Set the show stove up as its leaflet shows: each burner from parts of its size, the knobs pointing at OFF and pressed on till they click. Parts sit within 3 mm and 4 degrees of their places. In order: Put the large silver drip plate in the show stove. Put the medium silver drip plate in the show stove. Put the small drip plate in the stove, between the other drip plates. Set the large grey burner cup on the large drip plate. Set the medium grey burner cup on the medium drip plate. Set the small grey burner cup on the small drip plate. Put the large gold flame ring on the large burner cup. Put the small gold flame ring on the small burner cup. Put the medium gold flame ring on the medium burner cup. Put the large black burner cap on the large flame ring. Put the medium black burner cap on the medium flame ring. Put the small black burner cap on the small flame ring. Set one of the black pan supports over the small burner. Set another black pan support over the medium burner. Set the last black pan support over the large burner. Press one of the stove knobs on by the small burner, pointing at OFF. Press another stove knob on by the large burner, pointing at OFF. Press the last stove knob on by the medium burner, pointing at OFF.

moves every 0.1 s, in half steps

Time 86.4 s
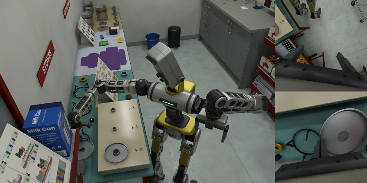C537 R385792507500600500527500404002e418726567 L568699424500600500585500447110e626678451

R532464589501438498500
R531466587500434500500
R530468584500432500500
R529470581501432498500
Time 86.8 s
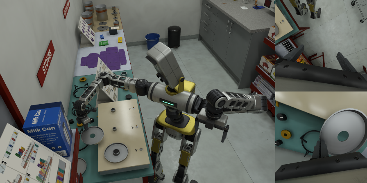C537 R392784526499600500569500428002e425723587 L568699424500600500585500447110e626678451

R527474580501432498500
R527476580500432500500
R529478581500432500500
R530478584501434498500e556500566
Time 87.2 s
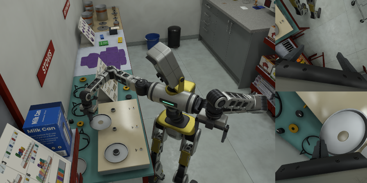C537 R397780541499600500594501466002e435721603 L568699424500600500585500447110e626678451

R532482589501436498500e566504567
R532488594501438498500e573502564
R533496595501444498500
R533506595501452498500
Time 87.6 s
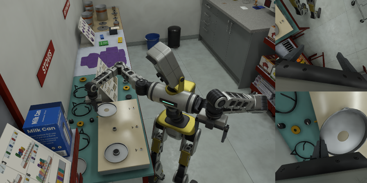C537 R405777564500600500599500516002e451721616 L568699424500600500585500447110e626677451

R531524587500464500500
R526540575500476500500e563506531
R517542550500488500500
R509536525
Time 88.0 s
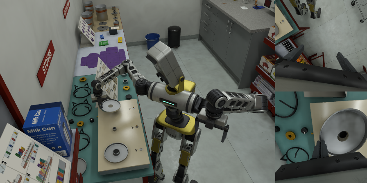C537 R410785578500600499595501531002e465722623 L568699424500600500585500447110e626677451

R503524511
R500510504
hold
R500500500
R500500500501500498500
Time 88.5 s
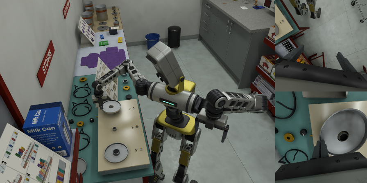C537 R410788579500600500595500531002e466722624 L568699424500600500585500447110e626677450

hold
hold
hold
hold
R511506492
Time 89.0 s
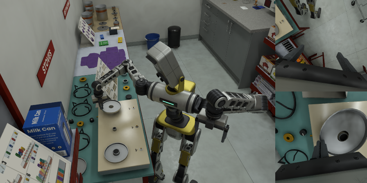C537 R410788579500600500595500531002e465722624 L568699424500600500585500447110e626677451

R519516485
R516524486
R511528492
R504528497
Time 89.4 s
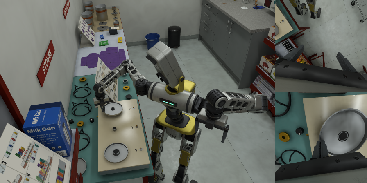C537 R414792576500600500595500531002e465722624 L568699424500600500585500447110e626677451

R500526500
R500520500
R500514500
Re502508501
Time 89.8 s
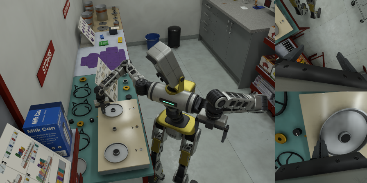C537 R414797576501600500595499531002e464722623 L568699424500600500585500447110e626677451

R500502500
hold
R500500500
R500500500499500502520
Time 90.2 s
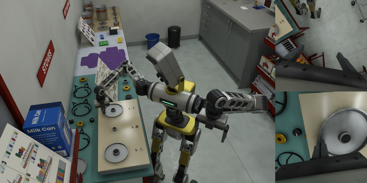C537 R414797576501600500595499531002e464723623 L568699424500600500585500447110e626677451

hold
hold
hold
hold
hold
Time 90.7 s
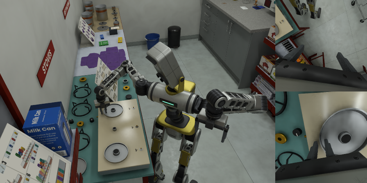C537 R414797576500600500595500531022e465723623 L568699424500600500585500447110e626677451

R499476497
R496452491
R486438467500506500500
R474438438500516500500e448504479
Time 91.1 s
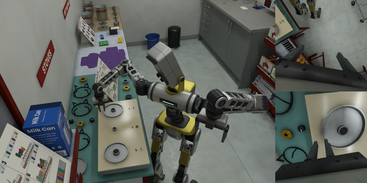C537 R411787571500600500596501527022e463721623 L568699424500600500585500447110e626677451

R465456418501530498500
R460476406501544498500
R458492400500556500500
R458504400500564500500
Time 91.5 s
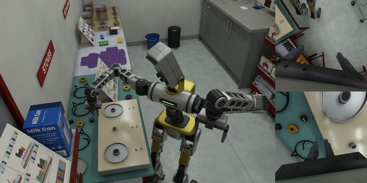C537 R404782553500600500600500498022e445722612 L568699424500600500585500447110e626677451

R460510404499568502500
R462512410499570502500
R462514414500572500500
R463516417500574500500
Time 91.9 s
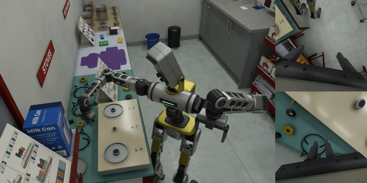C537 R394785531501600500581500442022e430722595 L568699424500600500585500447110e626677451

R466518416499572502500
R466518416499572502500
R463522412499572502500
R461526407499570502500e469506402
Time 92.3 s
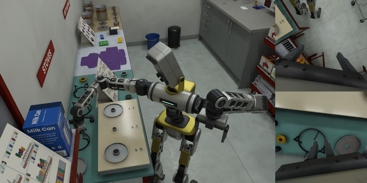C537 R386790511500600500539500408022e421724577 L568699424500600500585500447110e626677451

R460532406500564500500e474504391
R459538408499558502500
R463552417499546502500
R471564430499532502500
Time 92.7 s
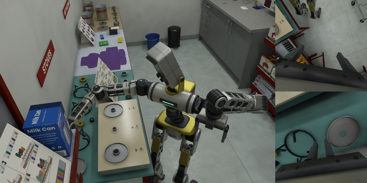C537 R378800492501600500501500400022e417727553 L568699424500600500585500447110e626678451

R482560454499516502500
R490546476
R493526492
R496512498
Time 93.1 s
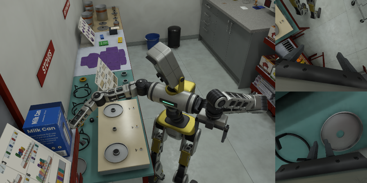C537 R376808487500600500496500400022e419733542 L568699424500600500585500447110e626678451

R498504499
R500502500500500500500
R500500500
hold
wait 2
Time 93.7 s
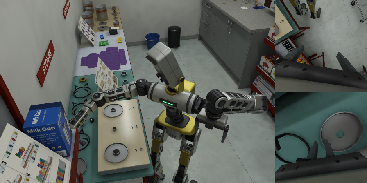C537 R376808487500600500497500400022e419733541 L568699424500600500585500447110e626678451

R499510502
R499522502
R500532500
R499534497
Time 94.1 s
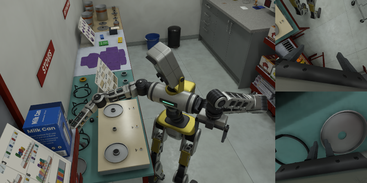C537 R376814487500600500497500400022e420735540 L568699424500600500585500447110e626678451

R501530498
R500522500
hold
R500502500
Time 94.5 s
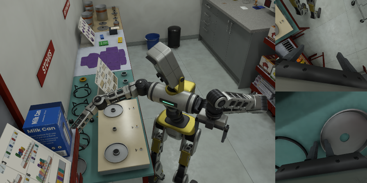C537 R376817487500600500497500400022e420738538 L568699424500600500585500447110e626678451

R500500500
hold
R500500500500500500478
hold
hold
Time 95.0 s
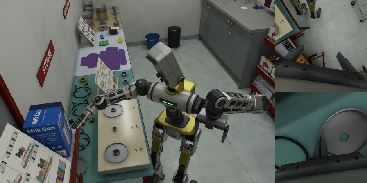C537 R376817487500600500497500400003e420738538 L568699424500600500585500447110e626678451

hold
hold
hold
R502478501
R504452505
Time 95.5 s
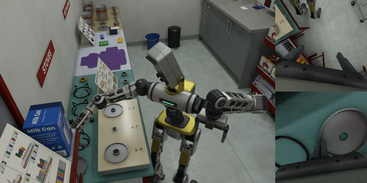C537 R376814487500600500497500400002e420737539 L567699424500600500585500447110e626678451

R517428516500496500500e486454552
R530418532500488500500
R542420549500474500500
R546426558501462498500
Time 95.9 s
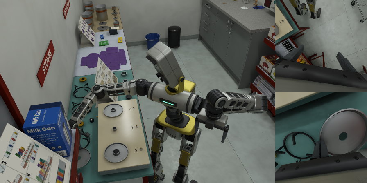C537 R383797495499600500511500401002e417728555 L568699424500600500585500447110e626677451

R551434566501450498500
R554440569501442498500
R556448573501434498500
R556452573501430498500
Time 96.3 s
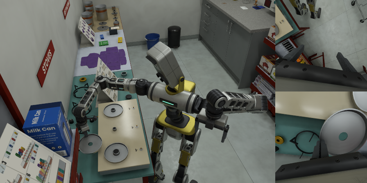C537 R395785511499600500553501415002e420723575 L568699424500600500585500447110e626677451

R558460574501430498500
R561466573501432498500
R565478578501436498500
R566490580501442498500e555504584
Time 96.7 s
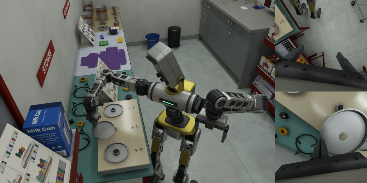C537 R407779525499600500584501446002e429722594 L568699424500600500585500447110e626677451

R562514579501452498500e559510577 Le498504499
R555532568501464498500
R537540545499482497500
R519538524
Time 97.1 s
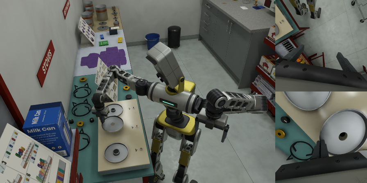C537 R418785539500600500595500470002e440723607 L568699424500600500585500447110e626678450

R509524509
R503512504500498500500
R501504503
hold
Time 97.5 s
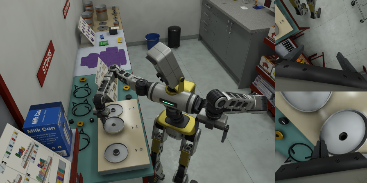C537 R419788540500600500596500471002e441723608 L568699424500600500585500447110e626678450

hold
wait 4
R504508488
R506516476
R507524479
